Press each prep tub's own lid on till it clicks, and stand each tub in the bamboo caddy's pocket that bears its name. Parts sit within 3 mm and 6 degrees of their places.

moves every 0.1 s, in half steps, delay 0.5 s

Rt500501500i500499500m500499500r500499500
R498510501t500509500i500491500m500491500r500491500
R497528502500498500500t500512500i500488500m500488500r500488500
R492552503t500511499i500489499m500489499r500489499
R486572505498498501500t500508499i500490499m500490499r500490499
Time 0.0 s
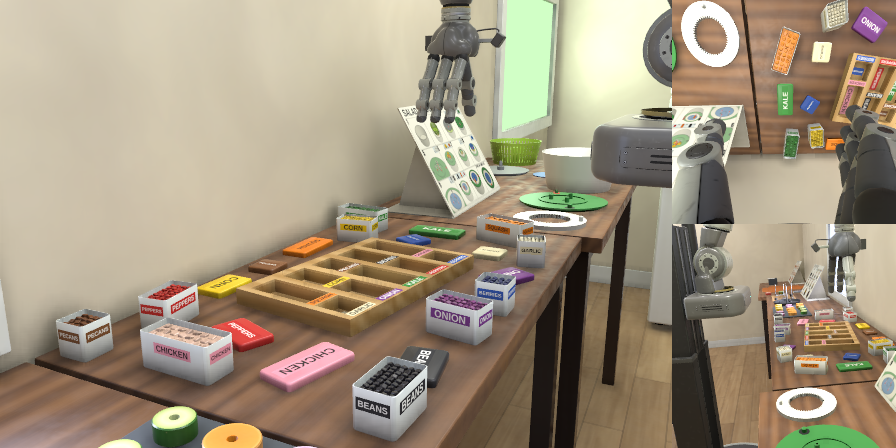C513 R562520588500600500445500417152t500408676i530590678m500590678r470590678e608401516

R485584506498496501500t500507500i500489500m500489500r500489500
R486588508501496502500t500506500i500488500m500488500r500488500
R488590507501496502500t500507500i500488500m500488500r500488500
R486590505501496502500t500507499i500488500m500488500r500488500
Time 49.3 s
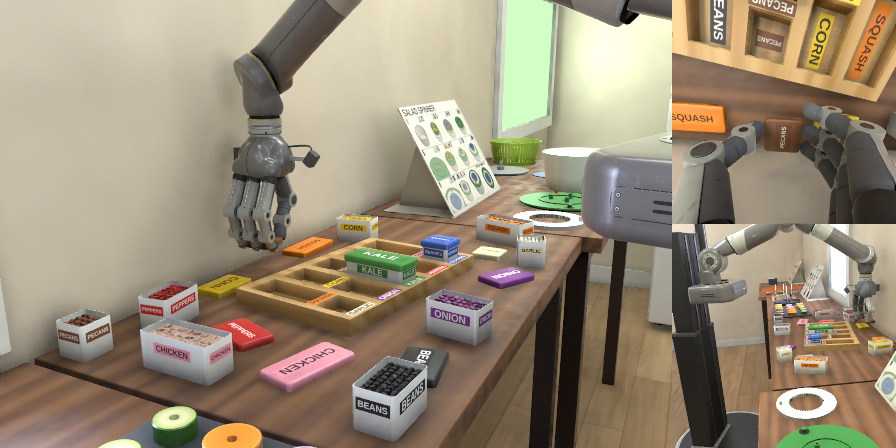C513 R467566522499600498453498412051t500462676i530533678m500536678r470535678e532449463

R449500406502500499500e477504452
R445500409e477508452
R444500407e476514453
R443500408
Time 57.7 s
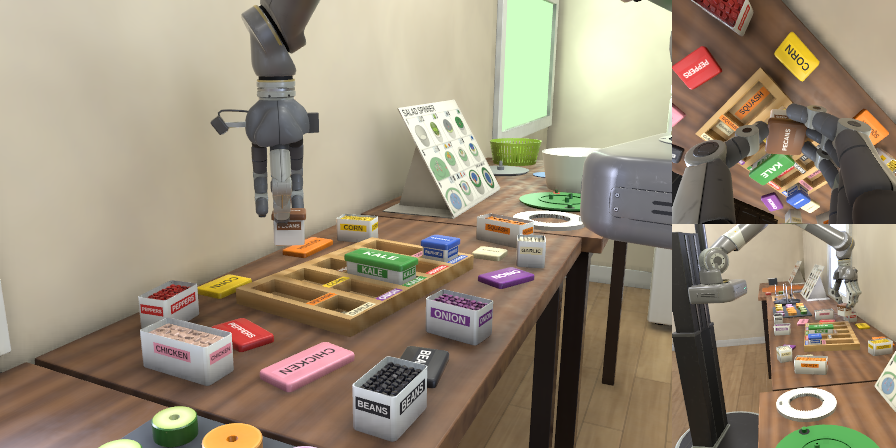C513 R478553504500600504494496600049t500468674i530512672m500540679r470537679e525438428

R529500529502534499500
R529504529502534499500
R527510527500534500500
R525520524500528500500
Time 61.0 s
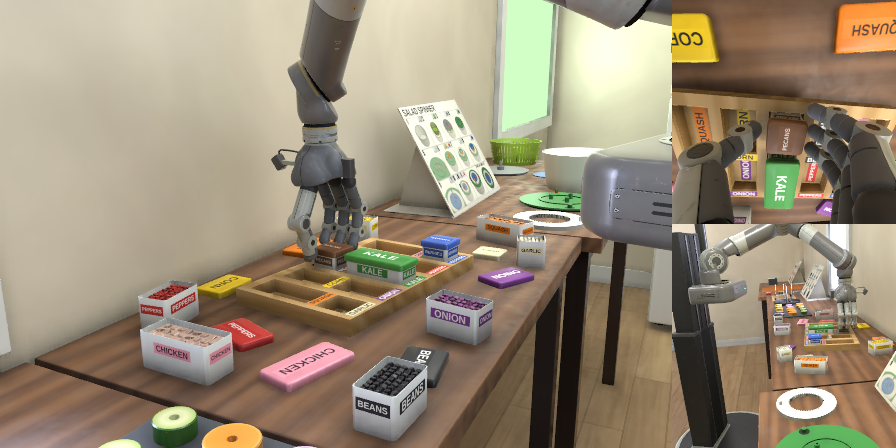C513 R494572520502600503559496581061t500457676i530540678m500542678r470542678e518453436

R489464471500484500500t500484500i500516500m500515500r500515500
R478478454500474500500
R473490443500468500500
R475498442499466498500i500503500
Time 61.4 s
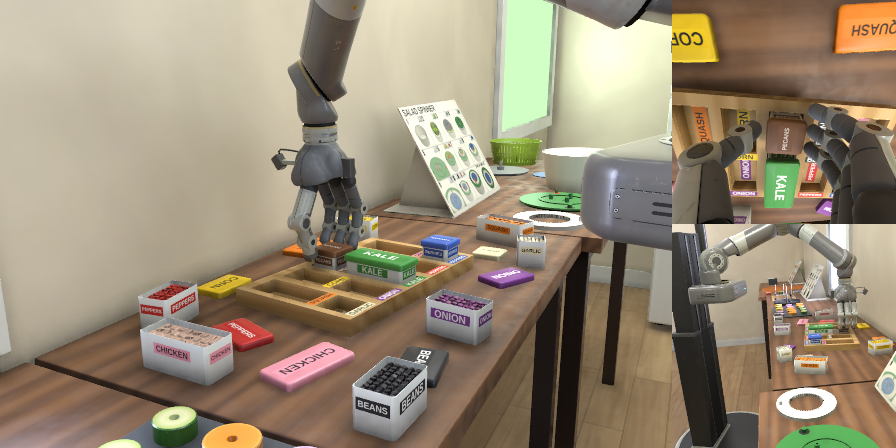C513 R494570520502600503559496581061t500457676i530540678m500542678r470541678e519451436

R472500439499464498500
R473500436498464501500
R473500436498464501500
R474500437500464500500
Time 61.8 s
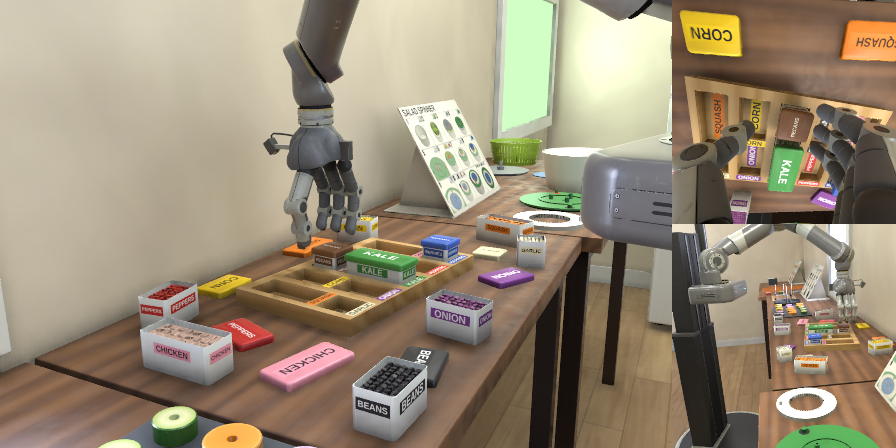C513 R491564512501600503546496589087t500444676i530554678m500555678r470554678e521445429

R472500439500464500500
R471500437499464498500e506490471
R471500437499464498500e505492469
R473500436497464500500e508488474
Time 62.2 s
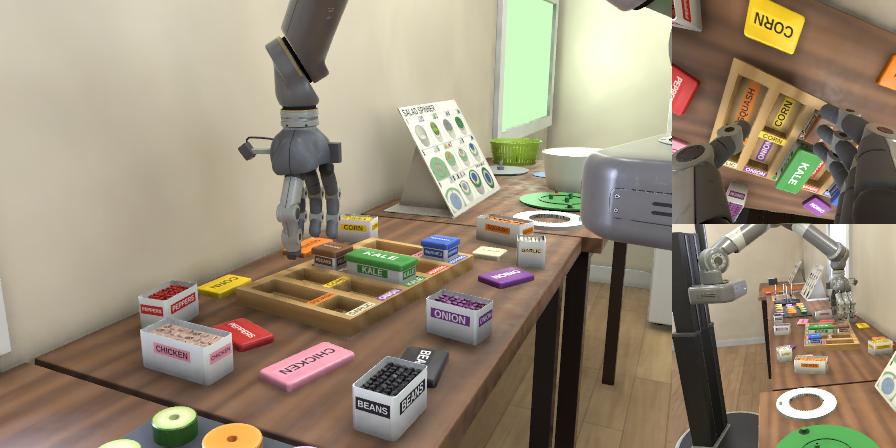C513 R484564498500600503520497598091t500442676i530556678m500556678r470556678e523440422

R474500437498464501500
R472500439500464500500
R472498439499466498500
R471502437497466500500
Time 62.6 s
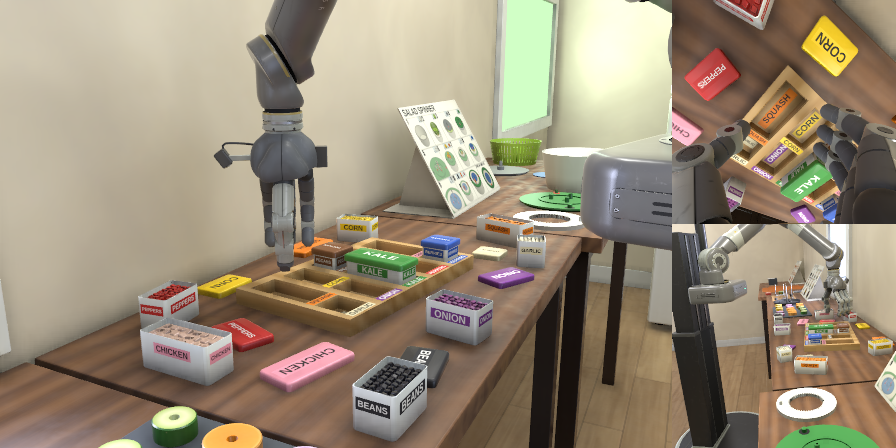C513 R478564484500600503491497600091t500442676i530556678m500556678r470556678e525437415

R472508439498464501500
R478514447500468500500
R482522459500476500500
R489520475500486500500
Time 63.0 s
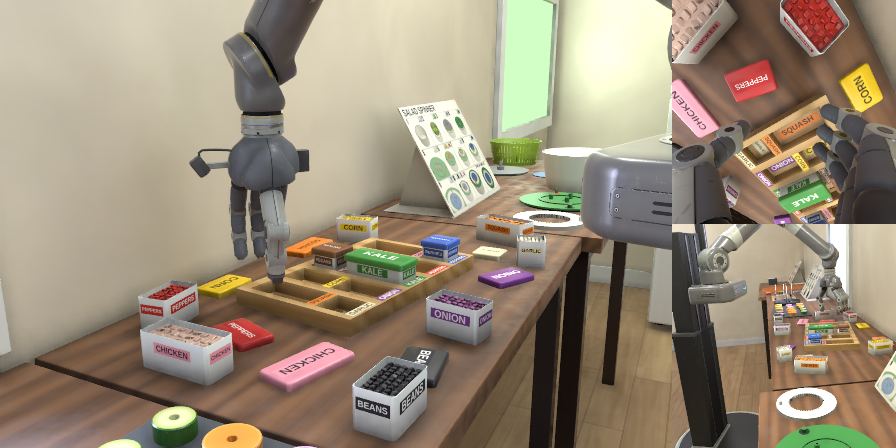C513 R472564470499600502464497593091t500442676i530556678m500556678r470556678e526435410

R497510492
hold
hold
R500522500
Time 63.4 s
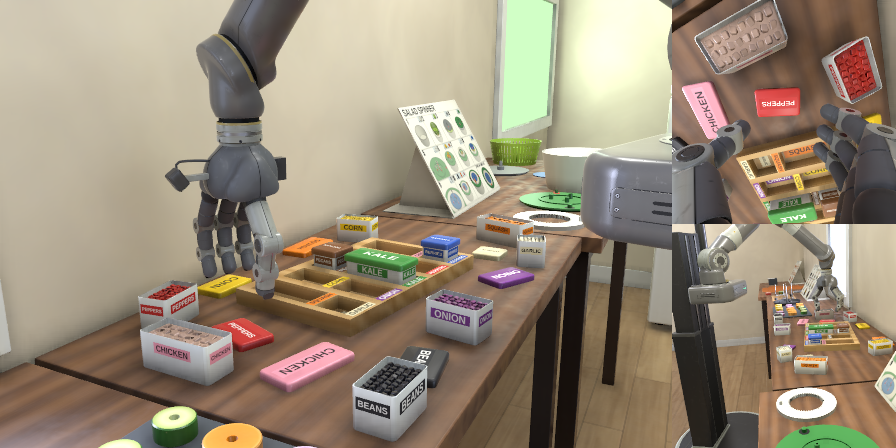C513 R466566457499600502442498581091t500442676i530556678m500556678r470556678e526436407

R501544502
R501556502e478534504
R498556501e478534504
R500546500e483526507
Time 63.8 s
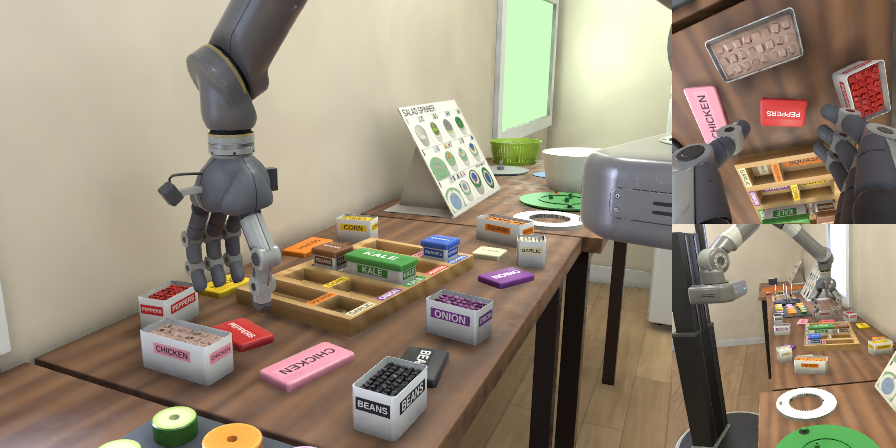C513 R465568455499600502438498579091t500442676i530556678m500556678r470556678e526436407

R501530502t500505500i500495500m500496500r500496500e489518505
R501516502t500512500i500488500m500488500r500488500
R501510502t500513500i500488500m500488500
Ri500495500m500489500r500488500
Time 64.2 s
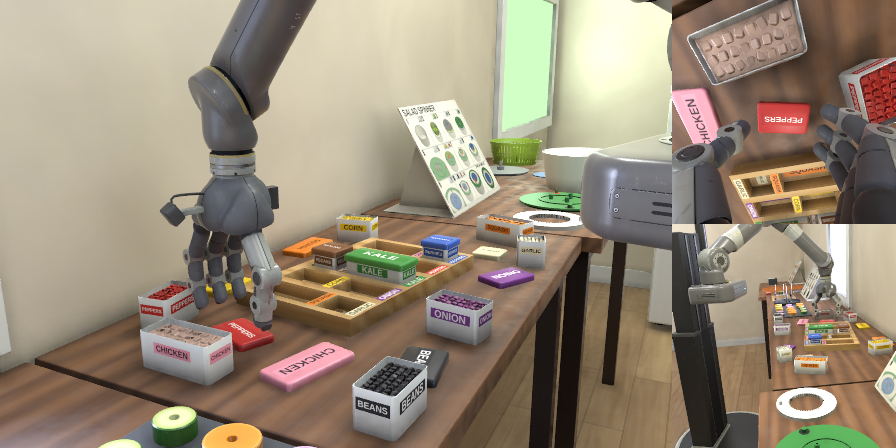C513 R466578455499600502439498579091t500442676i530556678m500556678r470556678e521443408

Rt500502500i500501500m500499500r500502500
Rt500506500i500499500r500501500
hold
R501508502m500498500
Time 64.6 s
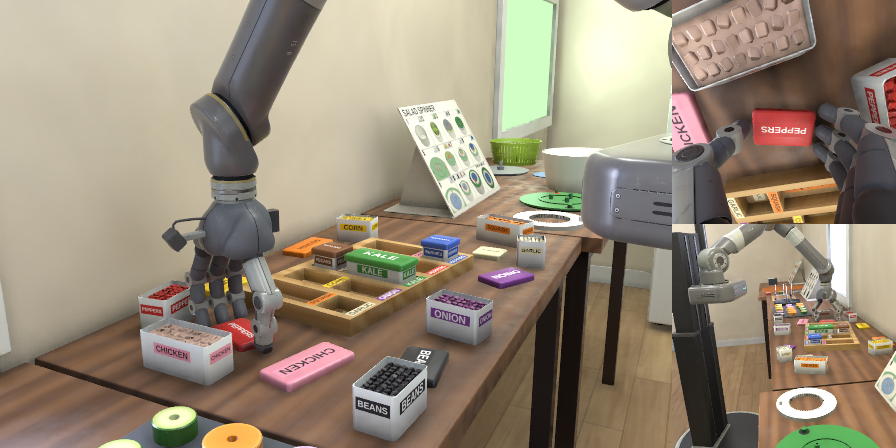C513 R465583455499600501438499579083t500443676i530549678m500550678r470552678e520445409

R501494502t500505500
R501474502
R498440501500494500500
R494418502500488500500r500499500
R489424505500478500500
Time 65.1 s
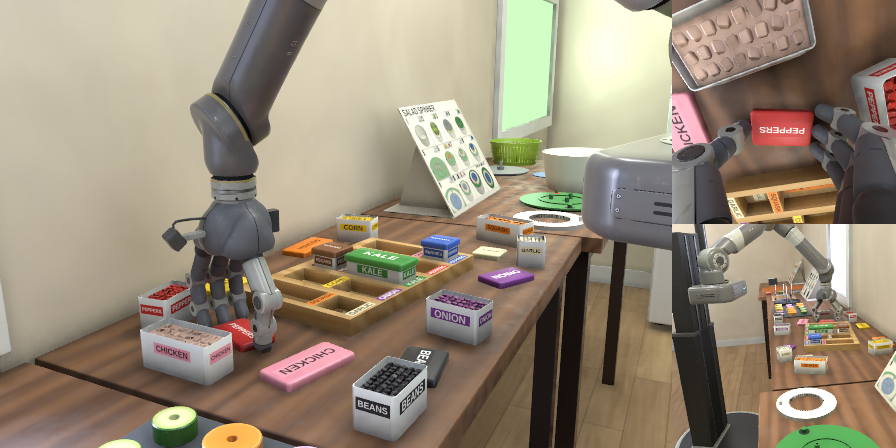C513 R465583455499600501438498579082t500444676i530549678m500549678r470550678e520445409

R483442507500468500500
R482468509499464498500
R483486510499464498500
R483496510500464500500
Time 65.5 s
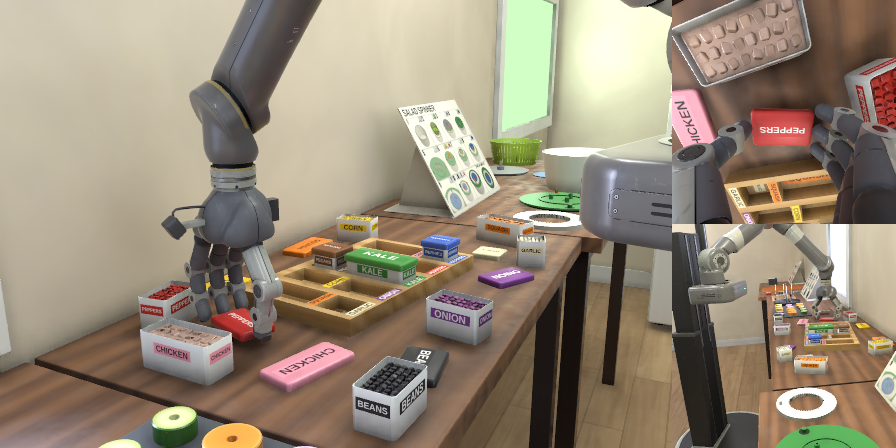C513 R465574456499600501436498577082t500444676i530549678m500550678r470551678e525438408

R484500509500464500500e493506515
R484500509500464500500
R482500509500464500500
R483500510500466500500
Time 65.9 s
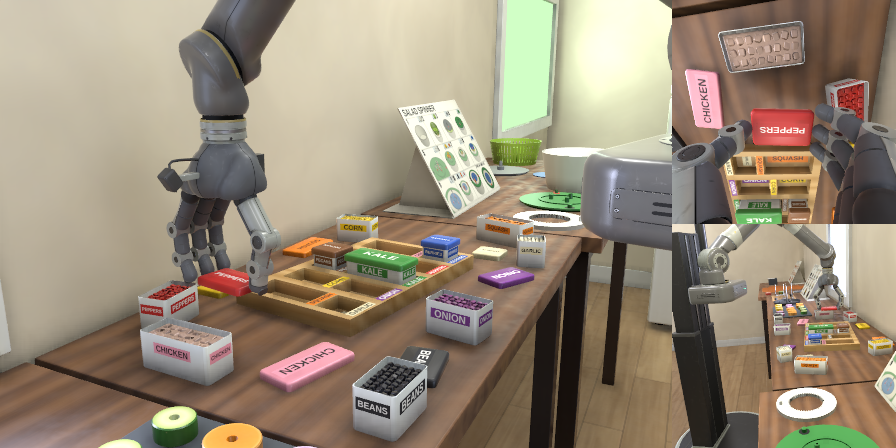C513 R462564457499600501422498562082t500444676i530549678m500550678r470551678e527434411

R483500510500466500500
R484500509500464500500
R484500509500464500500
R484500512500466500500
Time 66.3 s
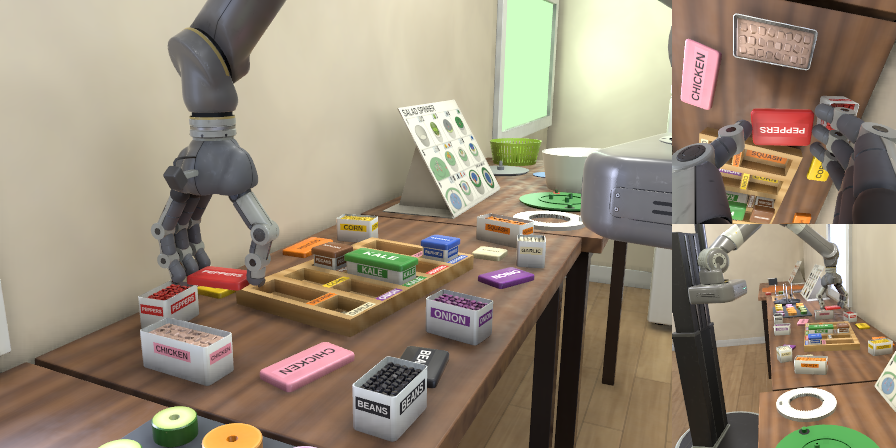C513 R458563459499600501406499534082t500444676i530549678m500550678r470551678e526436416

R483500510500466500500
R482500509500464500500
R484500509500464500500
R484500509498464501500
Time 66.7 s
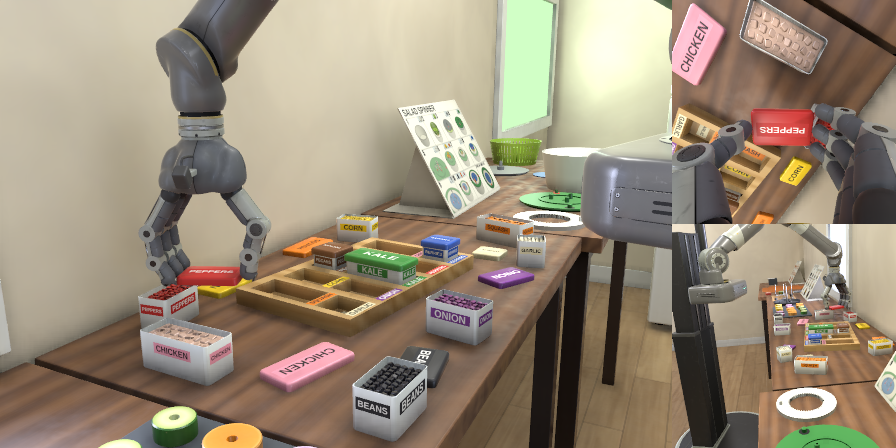C513 R454563461499600500401499510082t500444676i530549678m500550678r470551678e525437420

R483500510498464501500
R483498510500466500500
R483498507500466500500e494514509
R483500507500464500500
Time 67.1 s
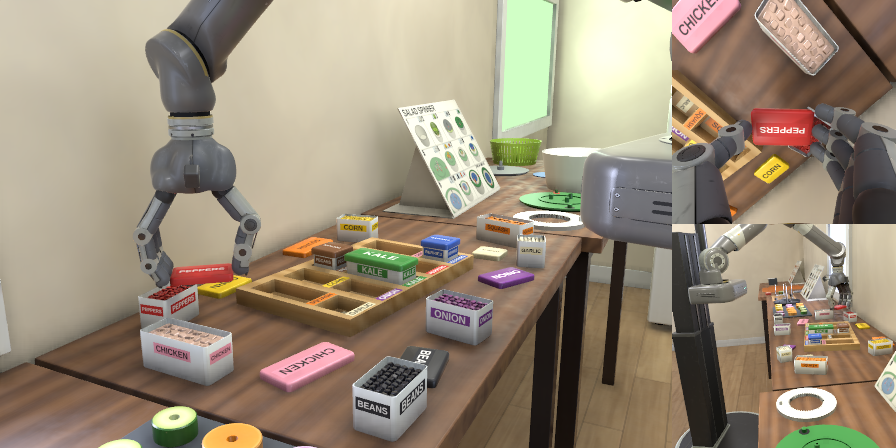C513 R450563463499600500402499483082t500444676i530549678m500550678r470551678e524439425

R483500507500464500500
R483500510501464502500
R484500512501466502500
R484500509500466500500
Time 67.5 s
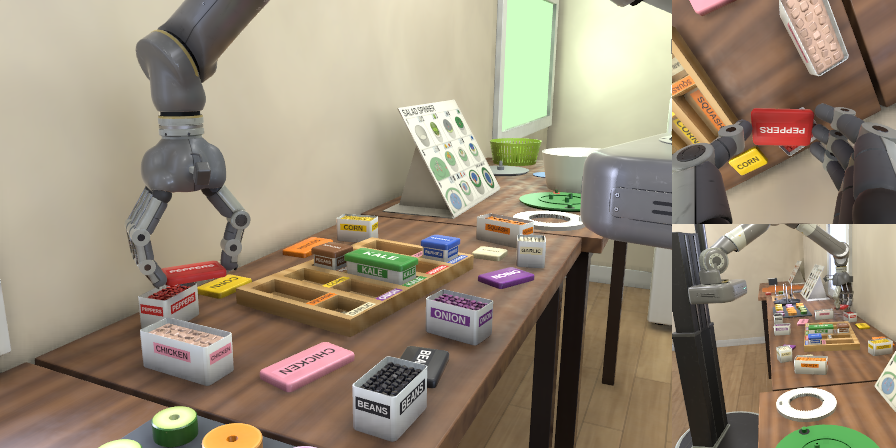C513 R446563466500600499412499453082t500444676i530549678m500550678r470551678e522443430

R482500509500464500500
R482502509500464500500
R483506507500466500500
R488512507500474500500
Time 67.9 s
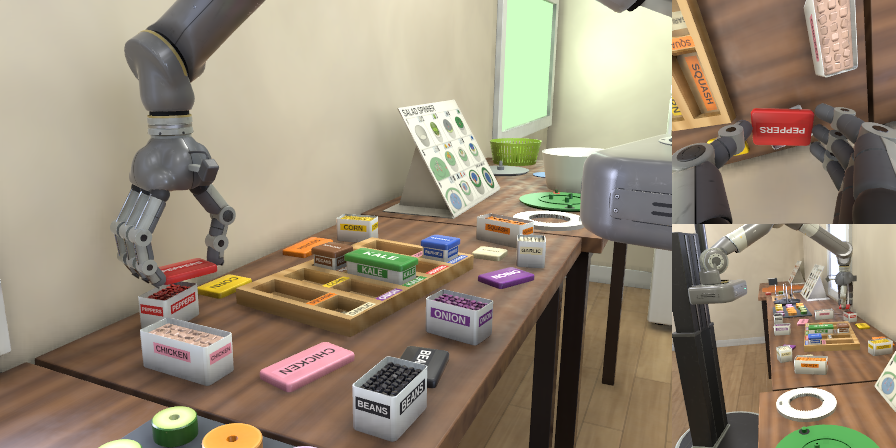C513 R442563468499600500428499430082t500444676i530549678m500550678r470551678e521446434

R491514504500482500500
R497510502501490502500
R500502503
R501498502500500500500
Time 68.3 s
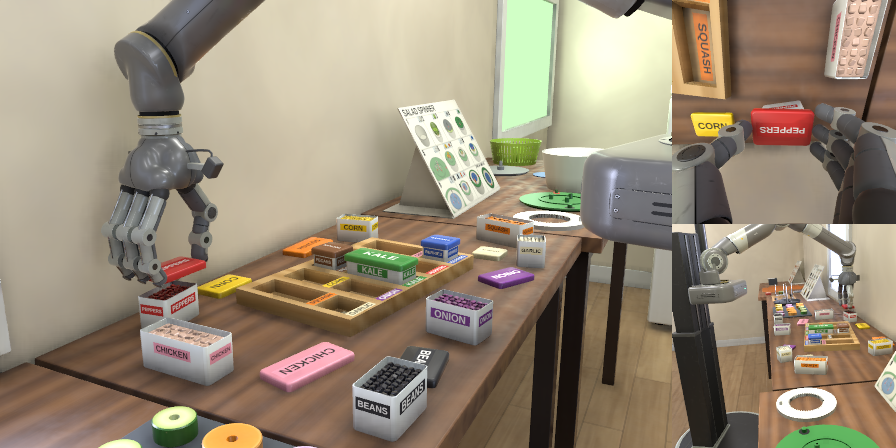C513 R438564469500600499450500413082t500444676i530549678m500550678r470551678e520450437

hold
hold
R502514499500502500500
R500528497500504500500
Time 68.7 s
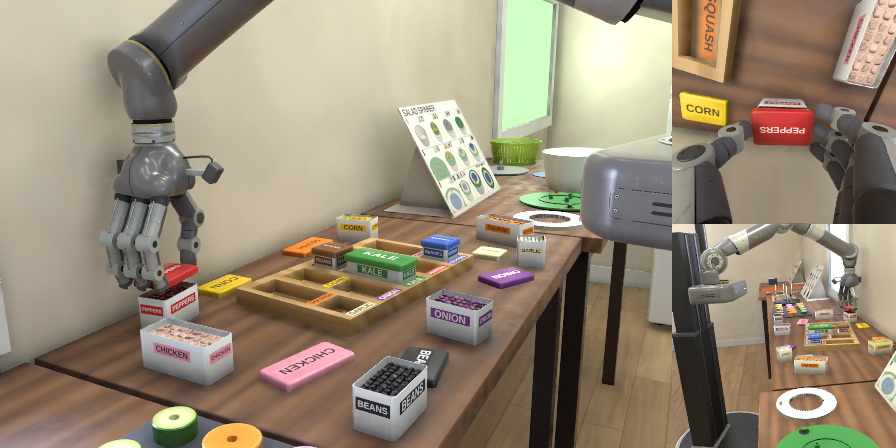C513 R437566470500600500461500408082t500444676i530549678m500550678r470551678e519452439

R499532498
R500526500
R503518500498500501500
R501512502497500502500
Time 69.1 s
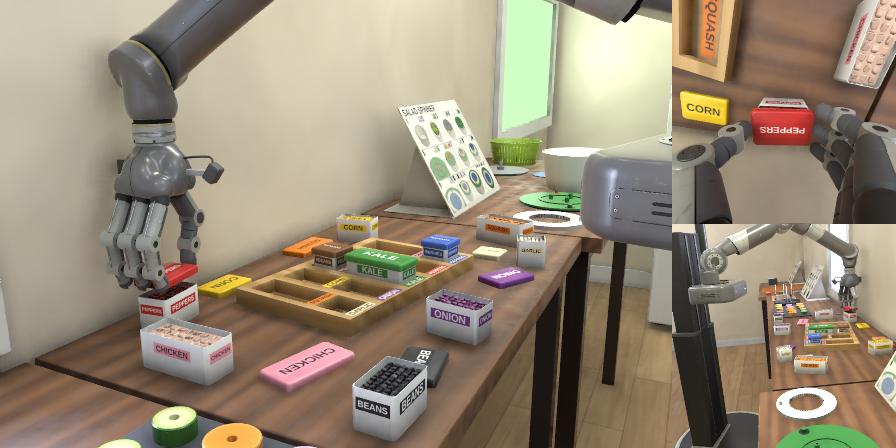C513 R437566471500600500461500408082t500444676i530549678m500550678r470551678e519453439

R501512502497500502500
hold
R502504499
R503504500
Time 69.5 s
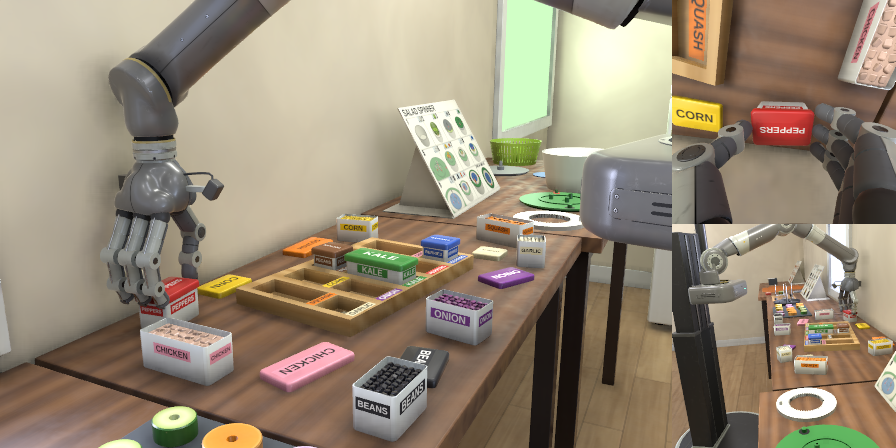C513 R437572470500600500460500409082t500444676i530549678m500550678r470551678e518456439

Rt500508500i500495500m500495500r500497500
Rt500522498i500488499m500488499r500490499
Rt500538493i500480497m500479497r500481498
Rt500545489i500475496m500475496r500477497
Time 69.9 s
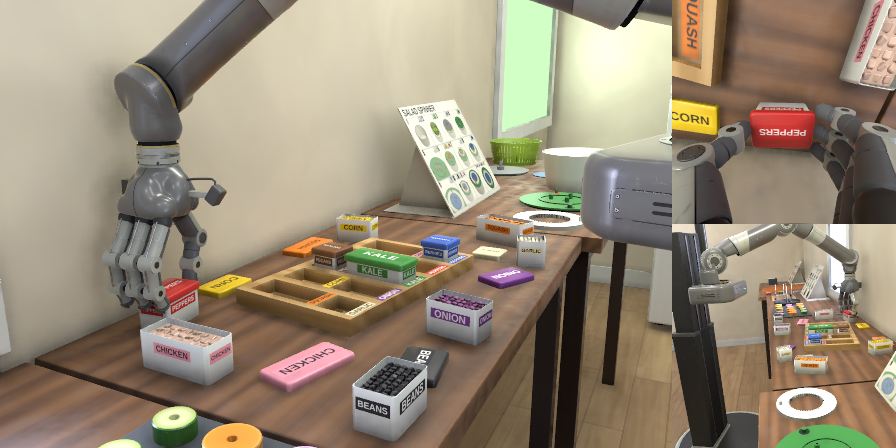C513 R437573470499600498460498409082t500444676i530549678m500550678r470551678e518456441

R502506499m500475496
R502520499t500546487i500473495m500473495r500476496
R502534499t500545488
R500534497499500498500t500545488i500474496m500474496
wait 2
R502518496
R503504498
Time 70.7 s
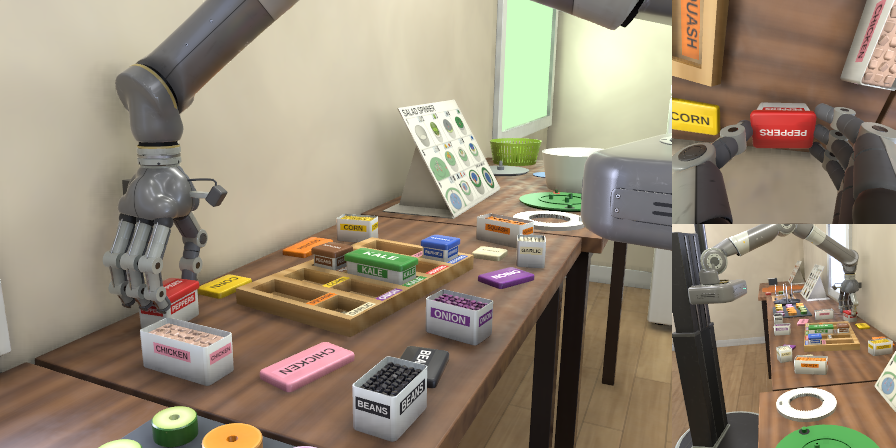C513 R437574471498600498459498409079t500447675i530548678m500549678r470549678e518457441

R503482498499502498500
R508456501500504500500
R522426509500510500500e521446487
R535414517500520500500
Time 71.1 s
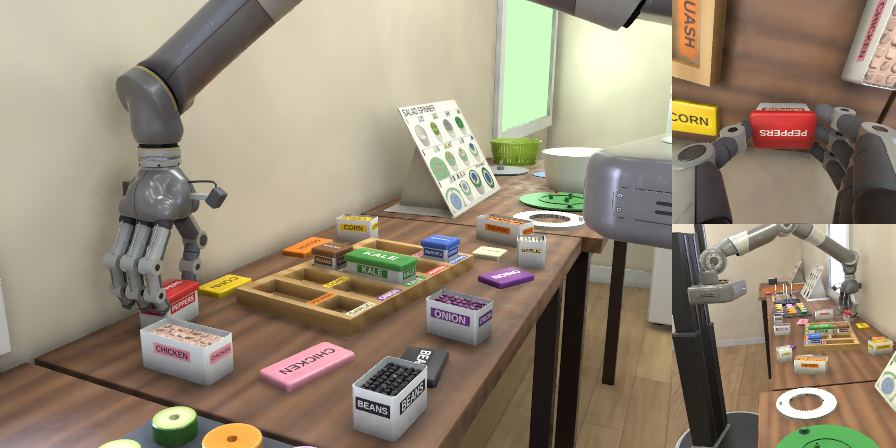C513 R437574471498600498459497409079t500447675i530548678m500549677r470549678e518457441

R549428523500528500500
R561450529499534498500
R566472533499536498500
R565486531500536500500
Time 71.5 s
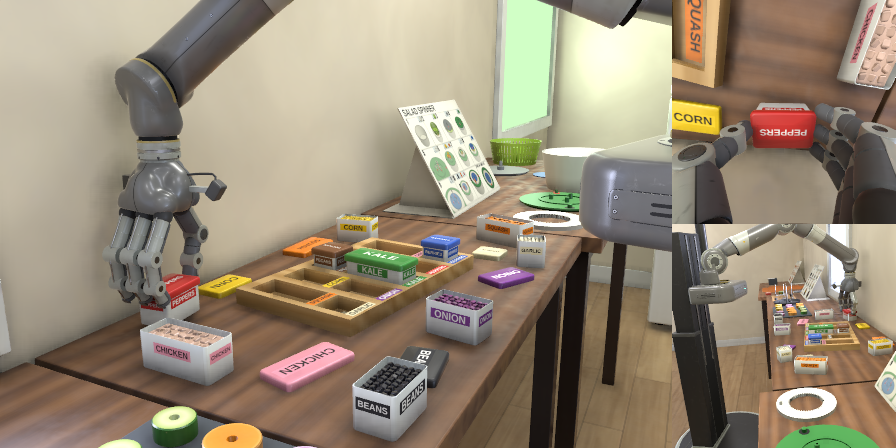C513 R438568471499600498457497410079t500447675i530548678m500549678r470549678e521450440

R564496530502536499500
R564498530500536497500
R564500530499536498500
R564498530500536500500
